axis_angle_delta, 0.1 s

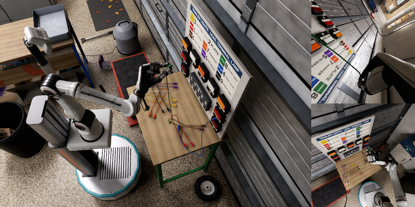R 607 89 649, 91 23 34, -26 96 5, 0, tips 21 52 176, 23 81 178, 10 64 89, -14 61 79, -31 60 73. Base. Camera 557 -707 1564, -2 53 -85, 100 -5 -5

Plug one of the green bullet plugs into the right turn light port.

position: 0.6 0.1 2.9; rotation: -0.27 -0.94 0.21 4.7; thumb: 0.4 2.1 -0.7; index: 0.3 -1.8 -0.7; middle: 0.0 0.0 0.0; ring: -0.1 0.0 0.0; little: 0.1 0.0 0.0
